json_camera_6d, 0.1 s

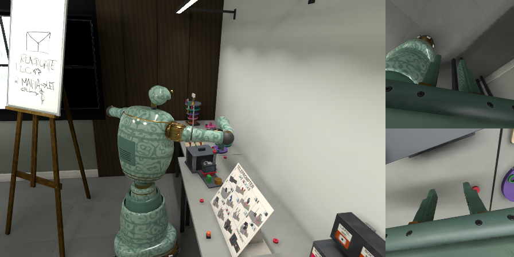R 219 149 1886, -5 94 34, -27 -34 90, 48. L -410 111 2156, -5 94 34, 77 -18 62, 32. Base. Camera 919, 4 -94 -35
{"right": {"position": [0.219, 0.149, 1.886], "rotation": [-0.961, 0.047, -0.272, -0.272, -0.341, 0.900], "gripper": 0.048}, "left": {"position": [-0.410, 0.111, 2.156], "rotation": [-0.639, -0.292, 0.711, 0.767, -0.180, 0.615], "gripper": 0.032}, "base": [0.000, 0.000, 0.000]}

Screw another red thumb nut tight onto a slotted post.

{"right": {"position": [0.240, 0.170, 1.934], "rotation": [-0.918, 0.099, -0.385, -0.395, -0.329, 0.858], "gripper": 0.048}, "left": {"position": [-0.411, 0.111, 2.156], "rotation": [-0.639, -0.292, 0.711, 0.767, -0.182, 0.615], "gripper": 0.032}, "base": [0.000, 0.000, 0.000]}
